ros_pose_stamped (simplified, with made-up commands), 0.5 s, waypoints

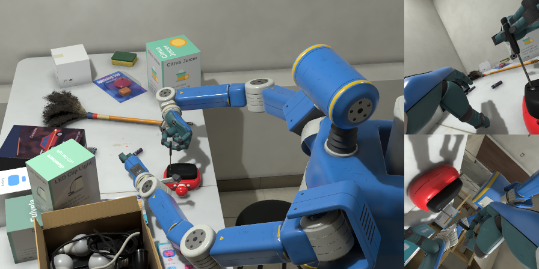R 523 -307 140, 31 95 -8, -95 31 -1, 0, tips 17 37 106, 19 53 108, 7 45 62. L 635 -290 50, 21 -62 -76, -65 49 -58, 85, tips 15 3 124, 21 -97 125, 4 -97 125. Base. Camera 262 1216 1363, 8 -79 -60, -99 -11 0
right_pose: {position: {x: 0.5226, y: -0.3072, z: 0.1403}, orientation: {x: -0.433, y: 0.594, z: 0.396, w: 0.550}}
right_gripper: {position: 0.0000}
right_thumb: {thumb_x: 0.0173, thumb_y: 0.0368, thumb_z: 0.1064}
right_index: {index_x: 0.0194, index_y: 0.0533, index_z: 0.1081}
right_middle: {middle_x: 0.0068, middle_y: 0.0454, middle_z: 0.0624}
left_pose: {position: {x: 0.6350, y: -0.2898, z: 0.0500}, orientation: {x: 0.369, y: -0.862, z: 0.347, w: 0.027}}
left_gripper: {position: 0.0847}
left_thumb: {thumb_x: 0.0152, thumb_y: 0.0031, thumb_z: 0.1243}
left_index: {index_x: 0.0211, index_y: -0.0965, index_z: 0.1254}
left_middle: {middle_x: 0.0042, middle_y: -0.0968, middle_z: 0.1252}
base: {forward: 0.0000, left: 0.0000, turn_left: 0.000}

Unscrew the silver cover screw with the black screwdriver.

right_pose: {position: {x: 0.5243, y: -0.3070, z: 0.1474}, orientation: {x: -0.348, y: 0.648, z: 0.319, w: 0.598}}
right_gripper: {position: 0.0002}
right_thumb: {thumb_x: 0.0184, thumb_y: 0.0403, thumb_z: 0.1056}
right_index: {index_x: 0.0198, index_y: 0.0485, index_z: 0.1040}
right_middle: {middle_x: 0.0068, middle_y: 0.0455, middle_z: 0.0623}
left_pose: {position: {x: 0.6349, y: -0.2897, z: 0.0499}, orientation: {x: 0.369, y: -0.862, z: 0.347, w: 0.027}}
left_gripper: {position: 0.0848}
left_thumb: {thumb_x: 0.0153, thumb_y: 0.0029, thumb_z: 0.1239}
left_index: {index_x: 0.0211, index_y: -0.0967, index_z: 0.1253}
left_middle: {middle_x: 0.0042, middle_y: -0.0970, middle_z: 0.1252}
base: {forward: -0.0001, left: -0.0001, turn_left: 0.000}
